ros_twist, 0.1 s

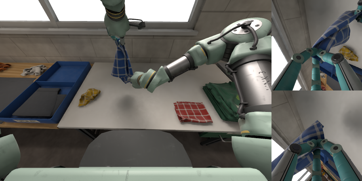R 537 17 1038, 71 34 -62, -67 59 -45, 0, tips 0 -7 147, 5 2 148, -9 5 149. L 577 78 1260, 63 9 -77, -68 -41 -61, 0, tips 0 6 148, 7 -1 149, -8 -7 149. Base. Head 0 49. Camera 105 0 1430, 66 0 -75, 0 -100 0

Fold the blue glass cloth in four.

right_twist: {linear: {x: 0.021, y: -0.074, z: 0.001}, angular: {x: -0.26, y: 0.06, z: 0.23}}
right_gripper: {position: 0.031}
right_thumb: {thumb_x: 0.000, thumb_y: 0.000, thumb_z: 0.000}
right_index: {index_x: 0.000, index_y: 0.000, index_z: 0.000}
right_middle: {middle_x: 0.000, middle_y: 0.000, middle_z: 0.000}
left_twist: {linear: {x: 0.018, y: 0.016, z: -0.033}, angular: {x: 0.24, y: 0.09, z: -0.42}}
left_gripper: {position: 0.034}
left_thumb: {thumb_x: 0.000, thumb_y: 0.000, thumb_z: 0.000}
left_index: {index_x: 0.000, index_y: 0.000, index_z: 0.000}
left_middle: {middle_x: 0.000, middle_y: 0.000, middle_z: 0.000}
cmd_vel: {linear: {x: 0.000, y: 0.000}, angular: {z: 0.00}}
head: {pan: 0.00, tilt: 0.00}
